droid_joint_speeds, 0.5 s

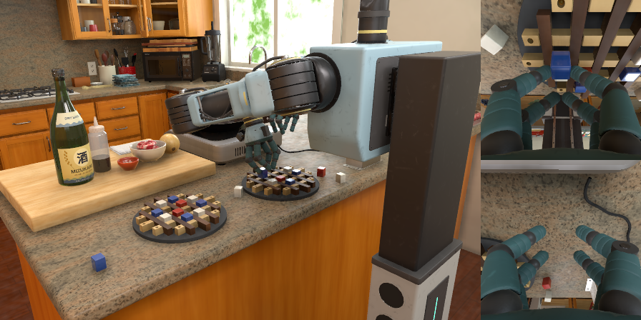R joints 102 43 -111 86 -80 78 -52, 534 -235 119, -1 0 -100, 3 -100 0, 34, tips 19 -25 131, 19 25 131, -19 25 131, -19 -25 131. L joints 73 22 -86 95 -84 95 -14, 359 24 75, -38 -1 -93, 3 -100 0, 18, tips 18 17 131, 19 -17 131, -19 -8 128, -19 9 128. Torso joints 791. Base. Camera -427 784 469, 73 -61 -32, -65 -76 -2

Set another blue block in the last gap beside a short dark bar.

[0.00, 0.00, 0.00, 0.00, 0.00, 0.00, 0.00, 0.69, 0.000, 0.000, 0.000, 0.000, 0.000, 0.000, 0.000, 0.000, 0.000, 0.000, 0.000, 0.000, -0.03, 0.02, -0.03, 0.05, -0.07, -0.06, 0.02, 0.98, 0.000, -0.002, -0.002, 0.000, 0.006, -0.002, 0.000, 0.005, -0.003, 0.000, -0.004, -0.003, 0.000, 0.000, 0.000, 0.000]
